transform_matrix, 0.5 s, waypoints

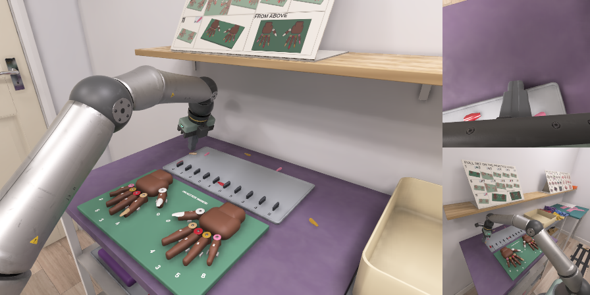R 694 236 30, 7 39 -92, 98 -18 0, 0. Base. Camera 125 -398 414, 68 60 -42, 65 -76 -2
matrix: 0.166 0.984 0.071 0.694 0.902 -0.181 0.391 0.236 0.398 -0.001 -0.918 0.030; gripper: 0.000
base: 0.000 0.000 0.000

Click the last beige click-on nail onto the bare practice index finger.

matrix: 0.164 0.984 0.075 0.693 0.900 -0.180 0.397 0.229 0.404 0.002 -0.915 0.024
